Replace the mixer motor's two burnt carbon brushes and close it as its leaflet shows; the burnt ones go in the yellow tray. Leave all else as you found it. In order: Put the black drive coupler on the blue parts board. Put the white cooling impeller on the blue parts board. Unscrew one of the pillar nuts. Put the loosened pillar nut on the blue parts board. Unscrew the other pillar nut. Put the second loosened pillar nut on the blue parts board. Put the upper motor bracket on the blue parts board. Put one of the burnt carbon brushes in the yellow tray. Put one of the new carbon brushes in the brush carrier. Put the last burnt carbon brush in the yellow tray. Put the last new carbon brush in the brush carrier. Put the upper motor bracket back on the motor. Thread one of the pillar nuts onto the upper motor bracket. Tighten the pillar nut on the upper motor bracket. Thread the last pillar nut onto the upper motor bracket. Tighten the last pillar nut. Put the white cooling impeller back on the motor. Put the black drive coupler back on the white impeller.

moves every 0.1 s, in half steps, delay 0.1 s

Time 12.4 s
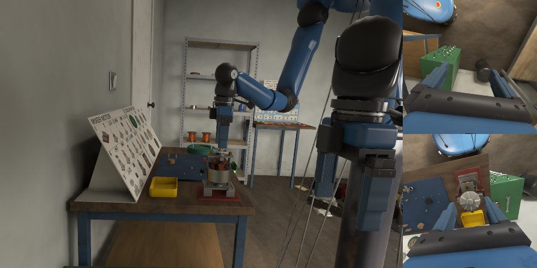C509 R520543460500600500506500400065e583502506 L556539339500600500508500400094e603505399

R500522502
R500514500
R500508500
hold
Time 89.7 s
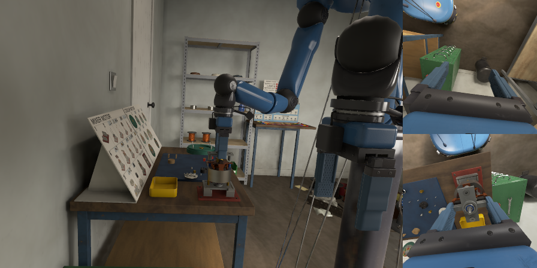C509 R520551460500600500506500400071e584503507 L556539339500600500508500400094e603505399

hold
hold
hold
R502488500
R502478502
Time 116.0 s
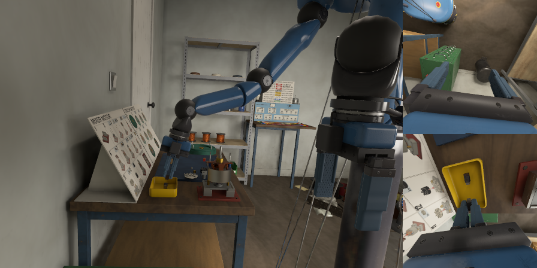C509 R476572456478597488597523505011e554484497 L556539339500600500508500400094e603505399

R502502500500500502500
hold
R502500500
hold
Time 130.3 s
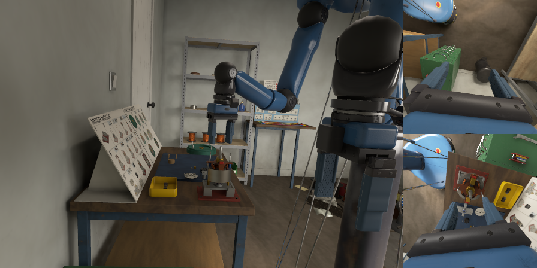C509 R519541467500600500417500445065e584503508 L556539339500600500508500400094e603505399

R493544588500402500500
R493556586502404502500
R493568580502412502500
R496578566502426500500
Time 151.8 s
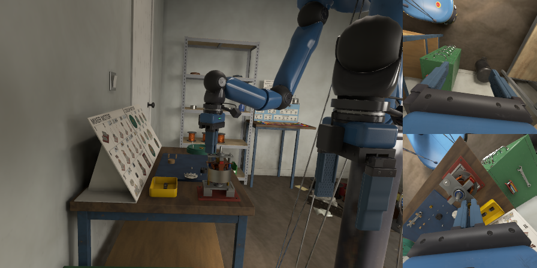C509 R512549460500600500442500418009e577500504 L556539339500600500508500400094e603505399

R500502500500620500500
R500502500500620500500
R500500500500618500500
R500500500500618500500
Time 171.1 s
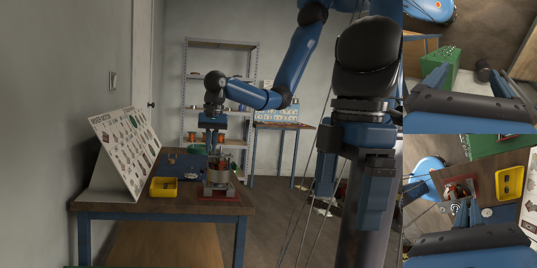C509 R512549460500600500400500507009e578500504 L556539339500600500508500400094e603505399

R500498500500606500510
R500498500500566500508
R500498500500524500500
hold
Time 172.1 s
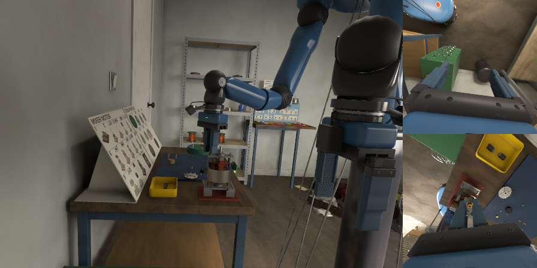C509 R512549460500600500431500572017e577500504 L556539339500600500508500400094e603505399

R500498500500386500500
R500498502500386500500
R500500502500386500500
R500500500500386498500
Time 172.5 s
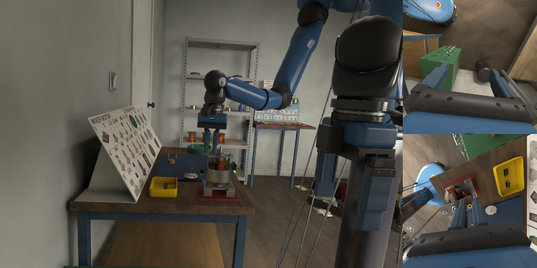C509 R512549460500600500400500501017e578500504 L556539339500600500508500400094e603505399

R500500500500386498500
R500500500500386500500
R502500500500386500500
R500498500500386500500
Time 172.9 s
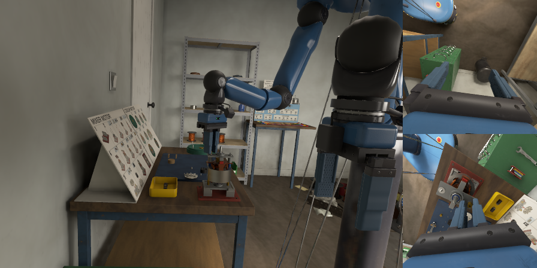C509 R512549460500600500435500424017e577500504 L556539339500600500508500400094e603505399

R500498500500384500500
R500500500500384500500
R500500500500386500500
R500500500500386500500
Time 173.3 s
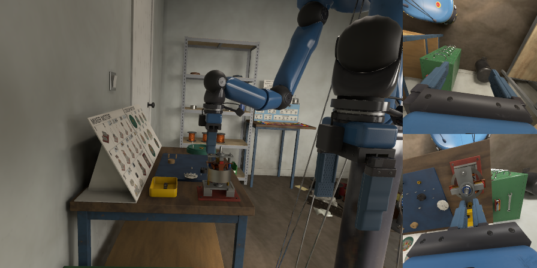C509 R512549460500600500517500401017e577500504 L556539339500600500508500400094e603505399

R500500500500386500500
R502500500500386500500
R502498500500386500500
R500498500500386500500
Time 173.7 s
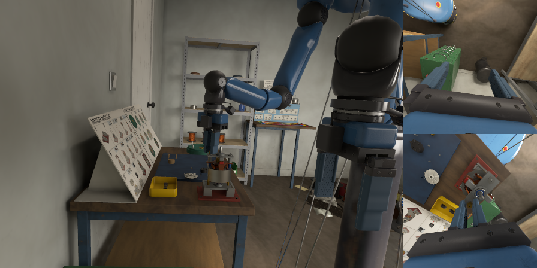C509 R512549460500600500586500449017e578500504 L556539339500600500508500400094e603505399

R500500500500386500500
R500500502500386500500
R500500502500386500500
R500500500500386500500
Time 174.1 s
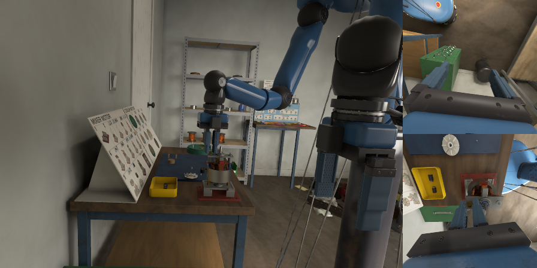C509 R512549460500600500594500533017e578500504 L556539339500600500508500400094e603505399

R500498500500386500500
R500498500500392500483
R500500500500434500500
R500500500500478500500
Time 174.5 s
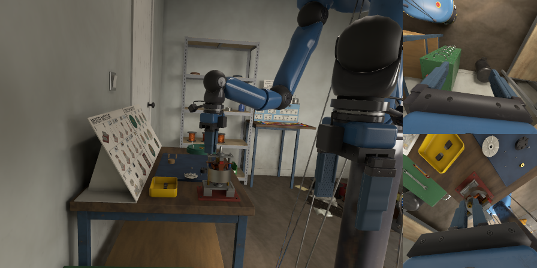C509 R512549460500600500537500593017e577500504 L556539339500600500508500400094e603505399

hold
hold
hold
R500498500500508500500
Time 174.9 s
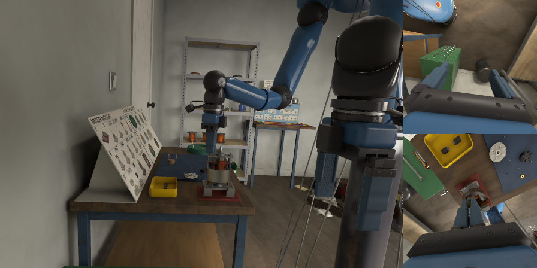C509 R512549460500600500528500596009e577500504 L556539339500600500508500400094e603505399

R500498500500548500500
R500498500500592502500
R500498500500610500500
R500498500500614500500
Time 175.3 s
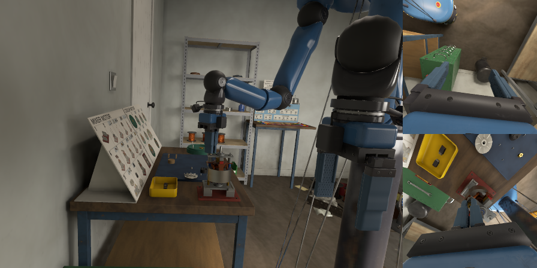C509 R512549460500600500568500573009e578500504 L556539339500600500508500400094e603505399

R500498500500614500500
R500498500500614500500
R500498500500614500500
R500498500500614500500
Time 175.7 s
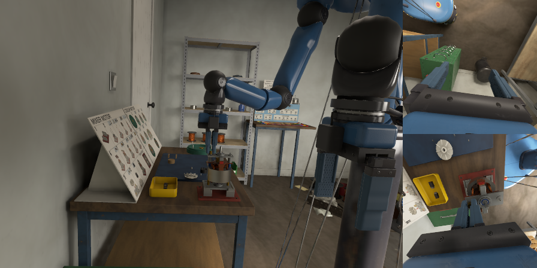C509 R512549460500600500600500495009e578500504 L556539339500600500508500400094e603505399

R500498500500614500500
R500498500500614500500
R500498500500614500500
R500498500500614500500
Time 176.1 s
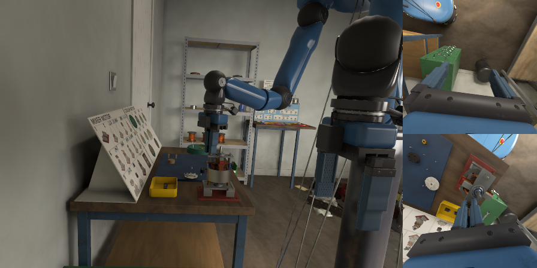C509 R512549460500600500561500420009e578500504 L556539339500600500508500400094e603505399

R500498500500614500500
R500498500500614500500
R500498500500614500500
R500498500500614500500
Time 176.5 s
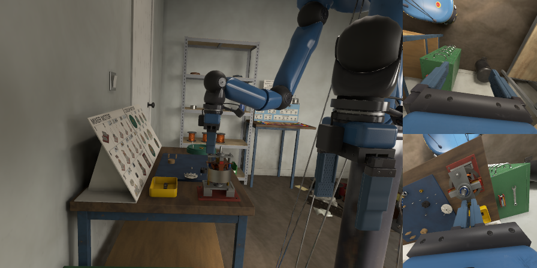C509 R512549460500600500478500402009e578500504 L556539339500600500508500400094e603505399

R500498500500614500500
R500498500500614500500
R500498500500614500500
R500498500500616500500
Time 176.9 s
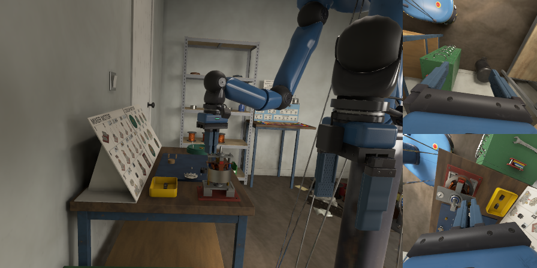C509 R512549460500600500411500453009e578500504 L556539339500600500508500400094e603505399

R500498500500616500500
R500498500500614500500
R500498500500614500500
R500498500500608500500
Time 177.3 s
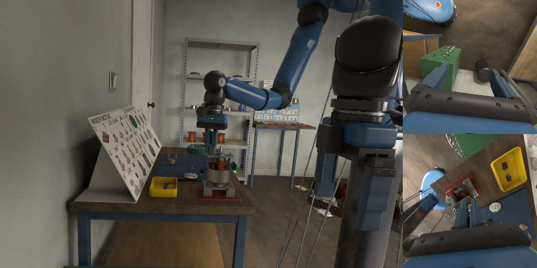C509 R512549460500600500407500537009e577500504 L556539339500600500508500400094e603505399

R500498500500568500500
R500498500500524500500
hold
hold
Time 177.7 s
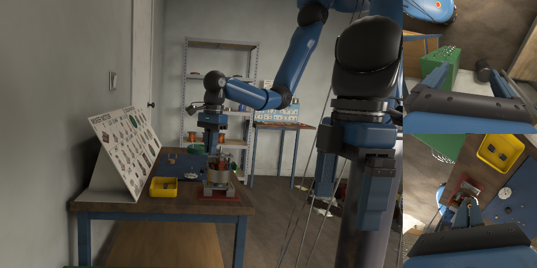C509 R512549460500600500429500571009e577500504 L556539339500600500508500400094e603505399

hold
hold
R502496500
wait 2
R502496500500502500500
R502496500500504500510
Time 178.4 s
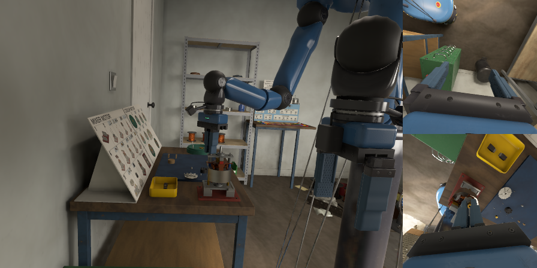C509 R512549460500600500430500571009e578500504 L556539339500600500508500400094e603505399

R500496500500502500508
hold
hold
hold
hold
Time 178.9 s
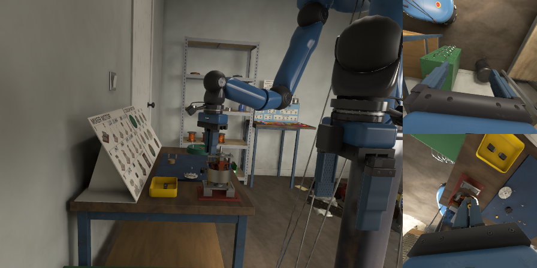C509 R512549460500600500430500572015e577500504 L556539339500600500508500400094e603505399

R502500500
hold
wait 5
R502500502
hold
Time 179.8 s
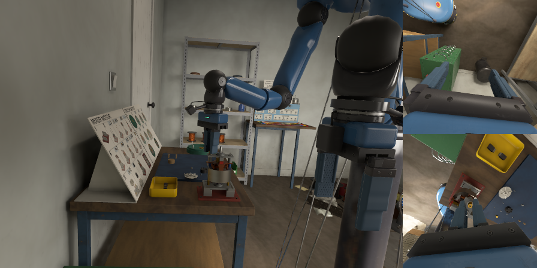C509 R512549460500600500430500572017e577500504 L556539339500600500508500400094e603505399

R500500500
hold
R500500500500480500500
R500500500500442500500
R500500500500418500500
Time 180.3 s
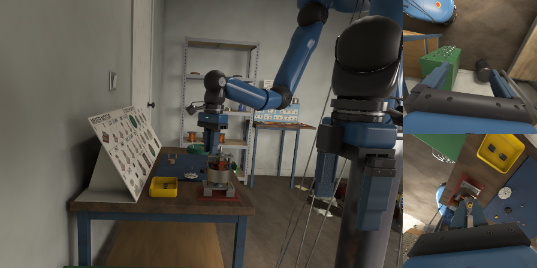C509 R512549460500600500426500567017e577500504 L556539339500600500508500400094e603505399

R500498500500410500500
R500498500500408500500
R500500500500408500500
R500500500500430500483
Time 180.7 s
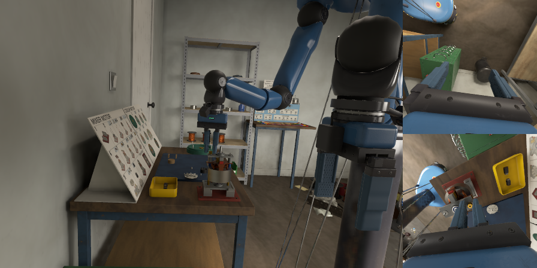C509 R512549460500600500400500508017e577500504 L556539339500600500508500400094e603505399

R502500500500468500500
hold
hold
hold
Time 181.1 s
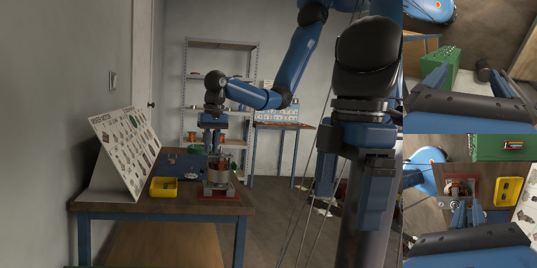C509 R512549460500600500403500476011e578500504 L556539339500600500508500400094e603505399

hold
R500498502500526500500
R500500502500570500500
R500500500500576500500
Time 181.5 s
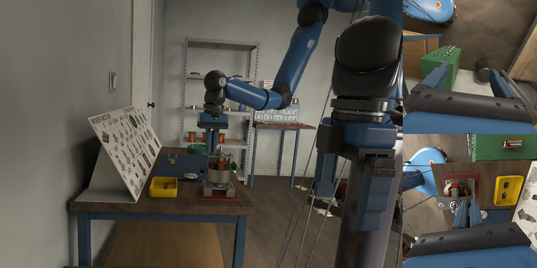C509 R512549460500600500401500483009e578500504 L556539339500600500508500400094e603505399

R502498500500542500500
hold
hold
hold
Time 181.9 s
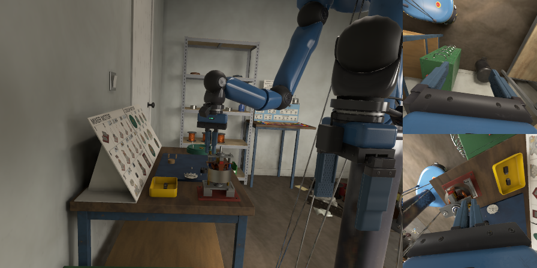C509 R512549460500600500402500517010e578500504 L556539339500600500508500400094e603505399

hold
R502500500500502500510
R502500500500502500508
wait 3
R500498500
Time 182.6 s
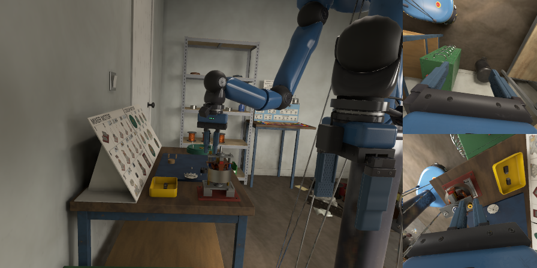C509 R512549460500600500402500518020e578500504 L556539339500600500508500400094e603505399

R500496500
R500488502
R500480504500496500500
R503484518500480500500
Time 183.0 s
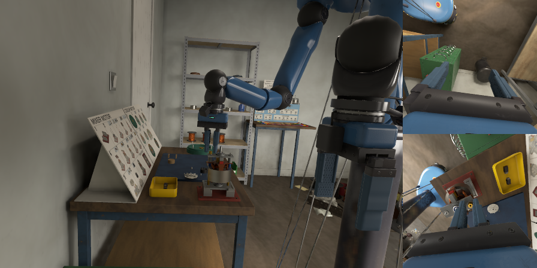C509 R512548460500600500402500518018e578500504 L556539339500600500508500400094e603505399

R509496538500460500500
R516512563500434500500
R521524579500414500500
R523538589500406500500
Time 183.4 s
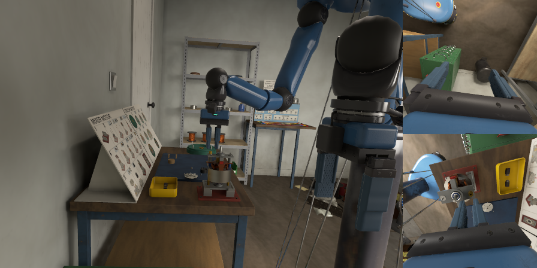C509 R514547468500600500401500488018e581502509 L556539339500600500508500400094e603505399

R523552591500404500500
R523562589500404498500
R523566587502404500500
R523568587502404500500
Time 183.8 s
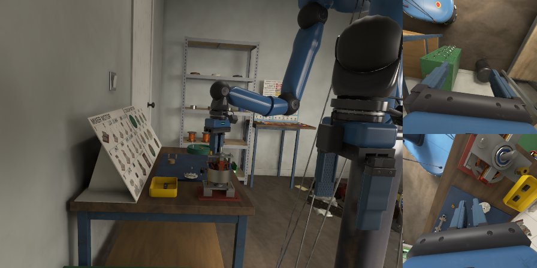C509 R518558488500600499433500425018e592506518 L556539339500600500508500400094e603505399

R523568585502406500500
R518564569500424500500
R512556548500448500500
R507542524502472502500
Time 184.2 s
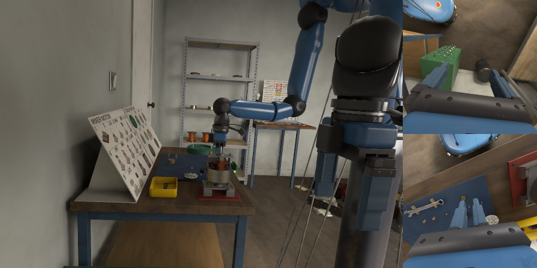C509 R523573505500600500494500400018e600507523 L556539339500600500508500400094e603505399

R502530508502490502500
R500516500
R498506498
hold
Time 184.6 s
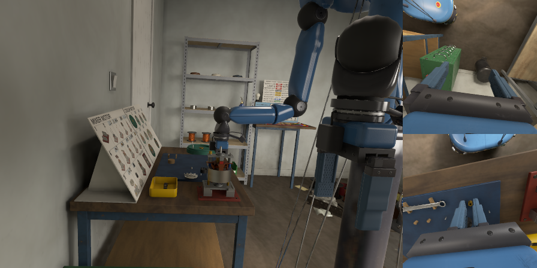C509 R524580508500600500507500400018e601507524 L556539339500600500508500400094e603505399

R500500500
hold
hold
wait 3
R500510500500502500500
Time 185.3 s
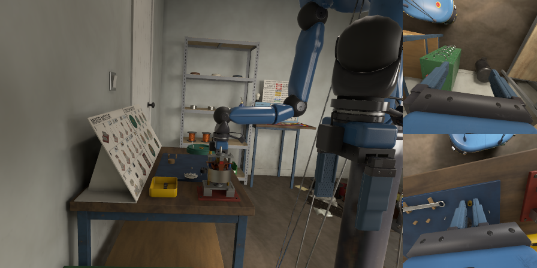C509 R524580508500600500506500400018e601507524 L556539339500600500508500400094e603505399

R500520500500506500500
R500514500
hold
R500500500
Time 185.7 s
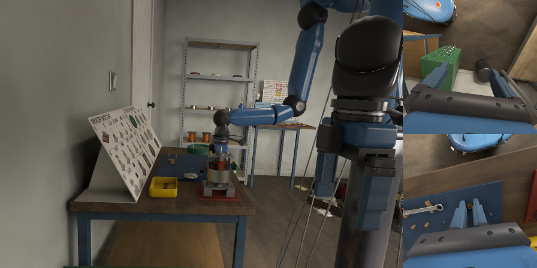C509 R524583508500600500504500400018e600507523 L556539339500600500508500400094e603505399

R500500500500500500482
hold
hold
hold
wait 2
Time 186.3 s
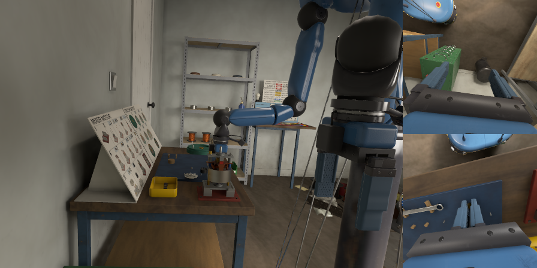C509 R523583508500600500504500400009e600507523 L556539339500600500508500400094e603505399

hold
hold
R500490500
R500478502
R502470502
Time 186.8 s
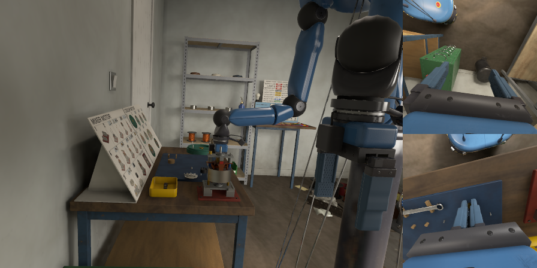C509 R523582508500600500504500400009e600507523 L556539339500600500508500400094e603505399

R502466498500496500500
R500462490500478500500
R501462480500458498500
R503462466500432498500
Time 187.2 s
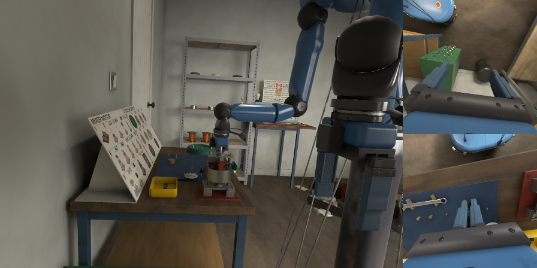C509 R524575508499600500511500401009e602508524 L556539339500600500508500400094e603505399

R503460456500410500500
R504458452500400500500
R506460452500400500500
R506462452498400498500
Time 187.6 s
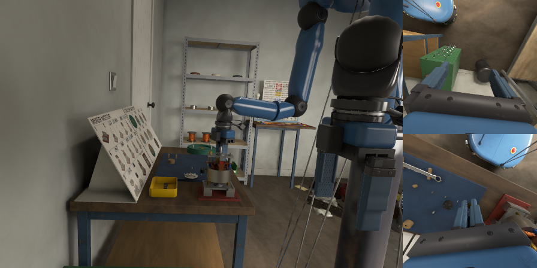C509 R524566499500600501567501426009e601507523 L556539339500600500508500400094e603505399

R506462452500398498500
R504462452500398500500
R504464452500398500500
R506466452498398500500
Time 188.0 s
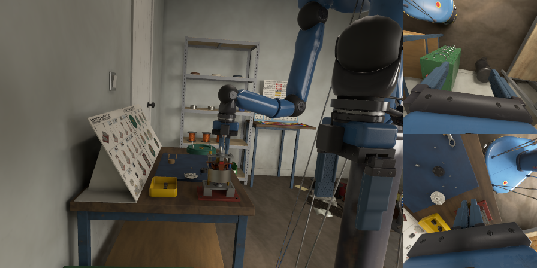C509 R526557488500600501600500494009e598507520 L556539339500600500508500400094e603505399

R506470452500398498500
R504472452500398500500
R506474452500398500500
R506476452500398500500
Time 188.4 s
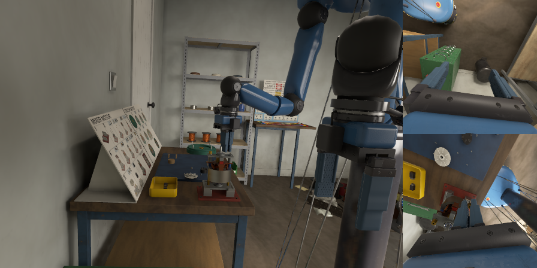C509 R527551477500600500575500566009e595506517 L556539339500600500508500400094e603505399

R506478452500398498500
R506484452498398498500
R504488454498404500500
R503492464500422500500
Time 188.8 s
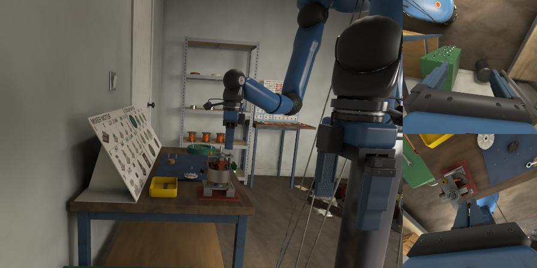C509 R528546467500600500506500600009e591505512 L556539339500600500508500400094e603505399

R503492474500444500500
R502496488498472500500
hold
R500500500500500500500
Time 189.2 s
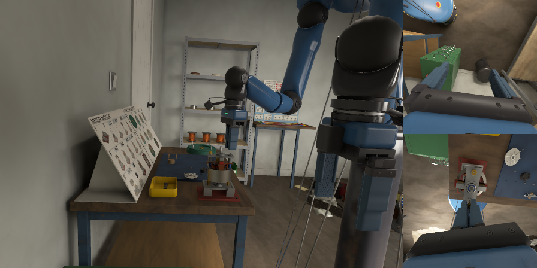C509 R529545461500600500463500593009e589504510 L556539339500600500508500400094e603505399

hold
hold
hold
hold
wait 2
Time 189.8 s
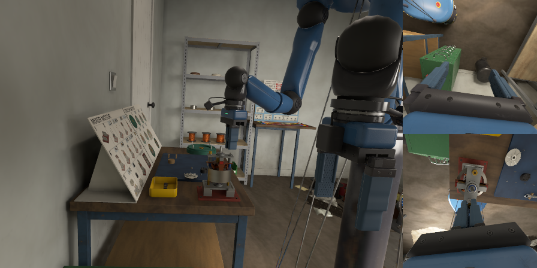C509 R529545461500600500463500593009e589504509 L556539339500600500508500400094e603505399

hold
R500502500
R500506500
R500510500
R500512500
R500514500
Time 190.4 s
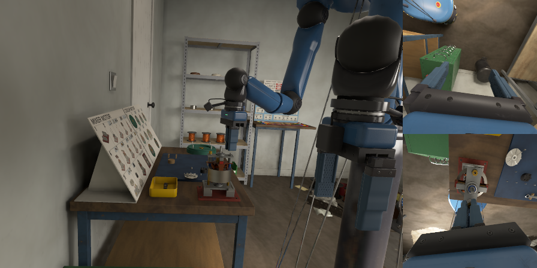C509 R529546461500600500463500593009e589504510 L556539339500600500508500400094e603505399

R500512500
R500510500500508500500
R500506500500548500500
R500502500500592500500
